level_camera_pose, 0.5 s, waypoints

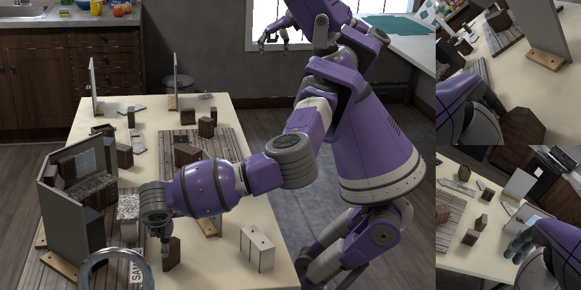R 215 544 1892, 0 100 0, -98 0 20, 63, tips 15 7 124, 23 86 125, 6 85 125, -10 40 66. L -124 769 1003, 0 100 0, 15 0 -99, 26, tips 15 -18 124, 15 -74 125, 6 -44 70, -10 -40 62. Base. Camera 831, 0 44 90, 100 -1 0
R554636723500600500402500520063t500500500i500500500m500500500r500500500 L469692501500600500515500401026t500500500i500500500m500500500r500500500 B500500500

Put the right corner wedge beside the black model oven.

R554636723500600500402500520064 L469686501500600500515500401011t502478495i503522495m500500495r500499496
